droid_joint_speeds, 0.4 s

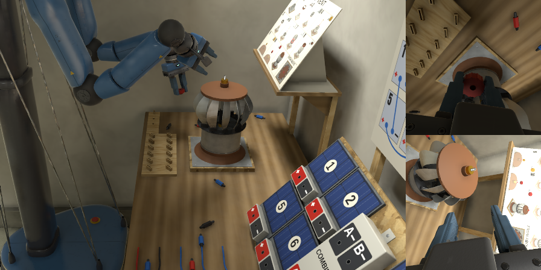R joints 13 14 120 46 -98 -122, 565 -160 449, 52 62 -59, 48 36 80, 52. L joints -11 2 109 4 -97 134, 487 120 232, 23 -12 -97, 84 53 13, 30. Torso joints 804. Base. Camera 451 -1423 893, 8 87 -49, 100 -6 4

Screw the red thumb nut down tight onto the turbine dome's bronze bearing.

[0.00, 0.00, 0.00, 0.00, 0.00, 0.00, 0.45, -0.11, 0.40, 0.11, -0.04, -0.24, 0.57, 1.00, 0.000, 0.000, 0.000, 0.000]
